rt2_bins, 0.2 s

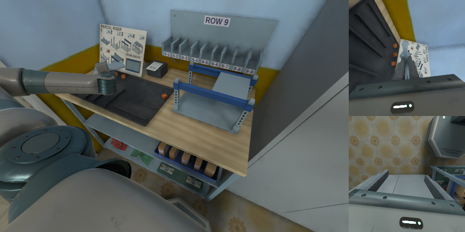R 360 -494 785, 0 0 -100, 0 100 0, 128. L 454 740 943, 49 84 -24, 13 20 97, 11. Base. Head 34 49. Camera 117 45 1318, 54 37 -75, 56 -83 0

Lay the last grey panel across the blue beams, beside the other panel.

0 128 128 128 128 128 128 0 140 110 135 130 127 100 255 128 128 128 128 128
